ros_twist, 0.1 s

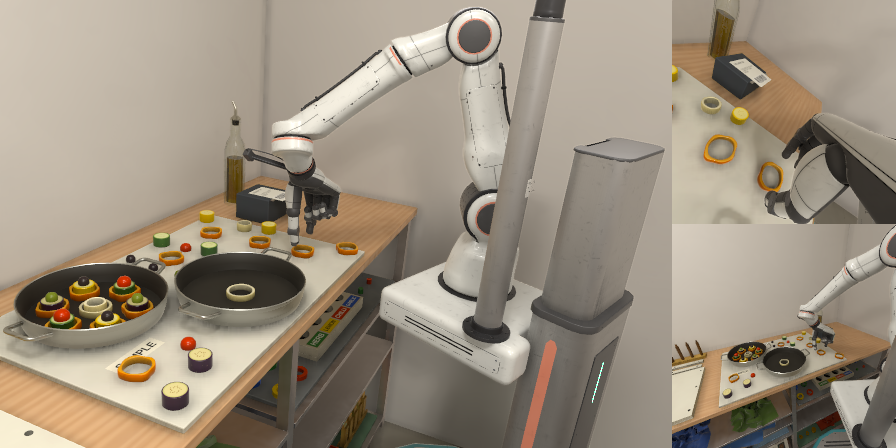R 467 158 72, -1 1 -100, 39 -92 -1, 41, tips 22 23 177, 22 110 178, 9 62 106, -14 57 94, -30 56 85. Base. Camera -501 1053 599, 65 -68 -35, -70 -71 8

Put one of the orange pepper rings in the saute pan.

twist: {linear: {x: 0.000, y: -0.004, z: -0.022}, angular: {x: 0.00, y: 0.00, z: 0.00}}
gripper: {position: 0.041}
thumb: {thumb_x: 0.000, thumb_y: 0.000, thumb_z: 0.000}
index: {index_x: 0.000, index_y: 0.000, index_z: 0.000}
middle: {middle_x: 0.000, middle_y: 0.000, middle_z: 0.000}
ring: {ring_x: 0.000, ring_y: 0.000, ring_z: 0.000}
little: {little_x: 0.000, little_y: 0.000, little_z: 0.000}
cmd_vel: {linear: {x: 0.000, y: 0.000}, angular: {z: 0.00}}
